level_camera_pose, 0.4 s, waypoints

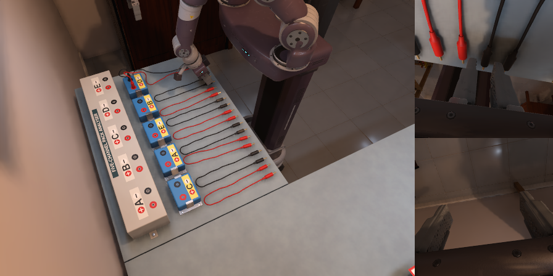R -333 744 1182, 0 100 0, 44 0 -90, 94. L 4 832 836, 40 90 18, -43 1 90, 22. Base. Camera 870, 0 84 54, 100 0 0
R417686545500600500544500410094 L501708459540590518457501590022 B500500500

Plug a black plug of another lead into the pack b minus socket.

L501712459552582524457501590022
